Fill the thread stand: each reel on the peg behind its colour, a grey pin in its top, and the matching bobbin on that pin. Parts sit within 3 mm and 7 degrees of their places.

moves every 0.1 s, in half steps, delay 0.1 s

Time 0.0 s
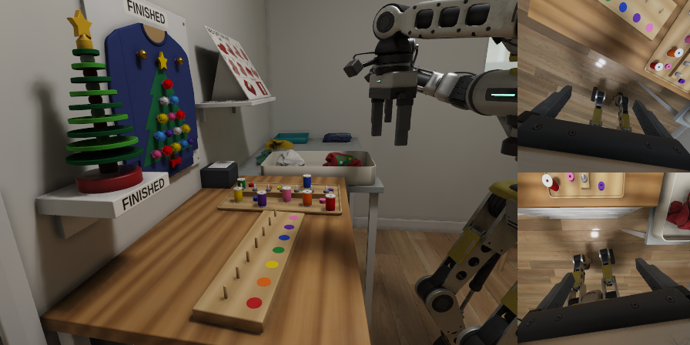C515 R605531481500600500500500600110e620487551 L566528404500600500500500600110e612484349

hold
B500500497
B502500490
B504500480
B505500470
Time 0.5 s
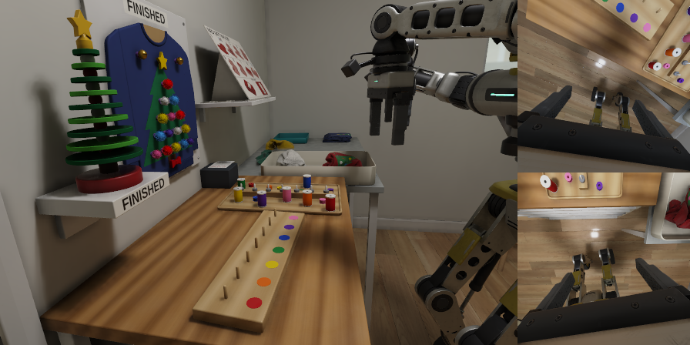C515 R605531483500600500502500600110e621487552 L565528406500600500502500600110e610484350

L498500502 B506500461
R502500502 B507500453
R500500502 B509499445
B510499438
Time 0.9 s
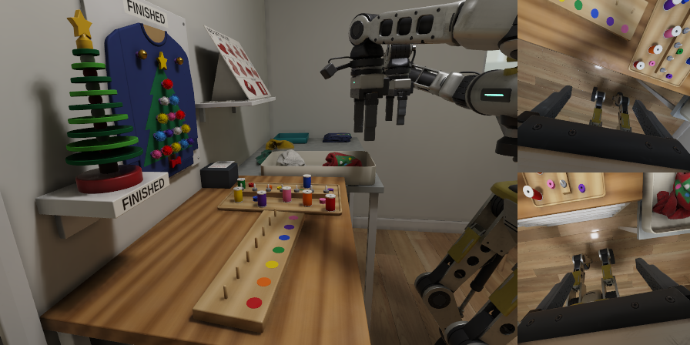C515 R608531493500600500515500599110e632487558 L558528422500600500515500599110e597484359

L500500502 B511499432
B512499428
B512499425
B512500423
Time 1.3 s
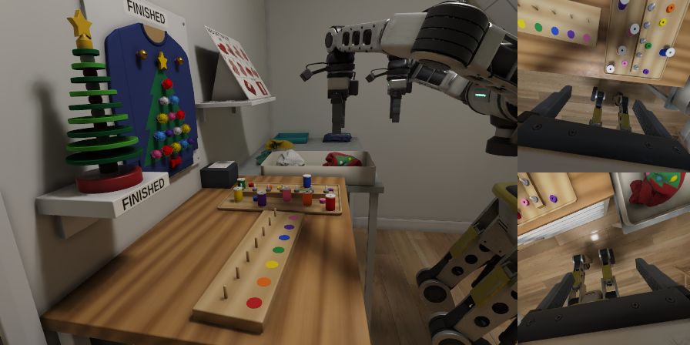C515 R615531508500600500536500593110e652487567 L551528450500600500536500593110e576484379

B513500422
R502500500 L500500500 B513499422
B512499424
B512499427
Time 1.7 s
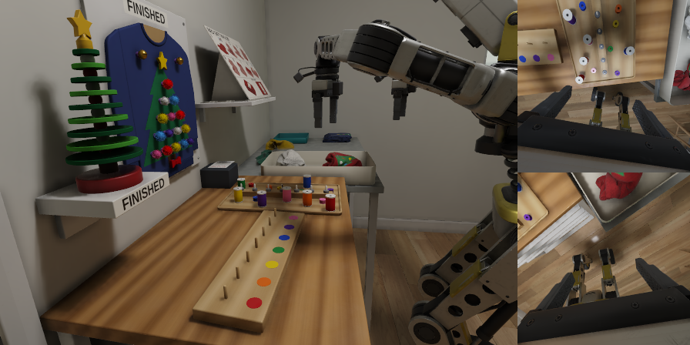C515 R627531523500600500557500582110e676487571 L551528482500600500557500582110e558484407

B511499431
B510499437
B509500444
B508500451
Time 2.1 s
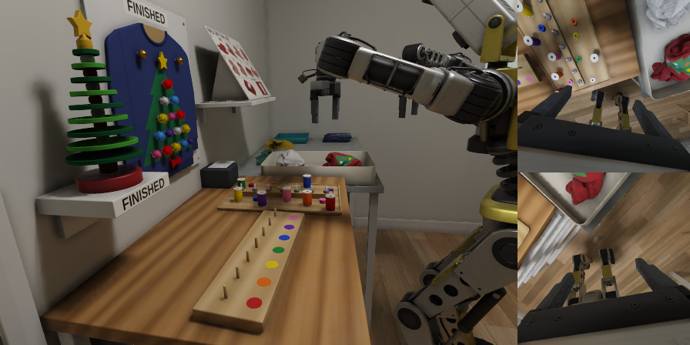C515 R640531533500600500573500569110e699487569 L557528508500600500573500569110e548484435

R498500498 B507500459
L500500498 B505500468
B504500477
B502500487
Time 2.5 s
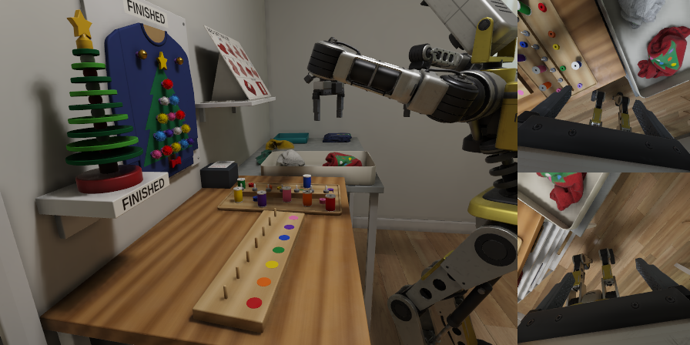C515 R648531537500600500580500559110e712487566 L562528523500600500580500559110e545484452

R498500500 L498500498
hold
hold
hold
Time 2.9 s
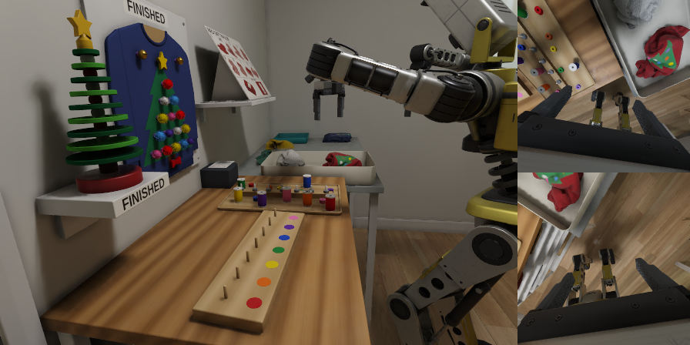C515 R648531537500600500581500558110e714487565 L563528524500600500581500558110e544484455

L499504494498486502500
L497506484498470502460
L497510474499464504460
L497514464499464504460
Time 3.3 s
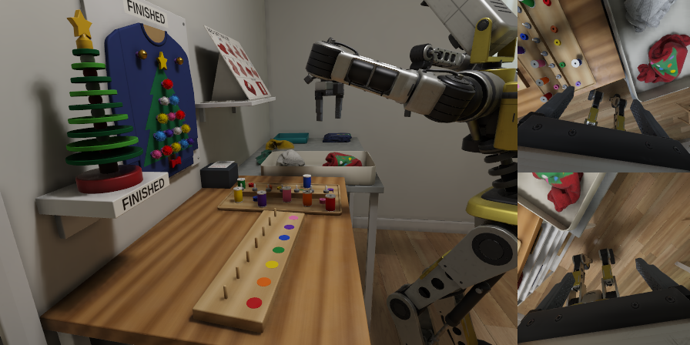C515 R648531538500600500581500558110e714487565 L562529522499600499572501570086e544484454

L495520456499464504469
L492522449499464504500
L491524445501464504500
L493524442501464504500
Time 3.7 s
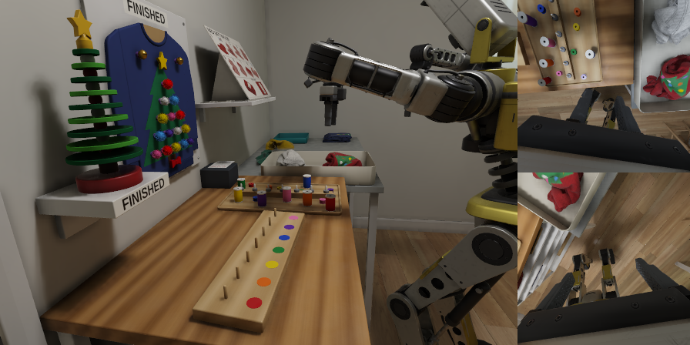C515 R648531538500600500581500558110e714487565 L561534511495600498550504587040e541485446

L493524442499464504500
L493524442499464504500e492510449
L492526440501464504500e495510446
L492526440501464504500e495514446
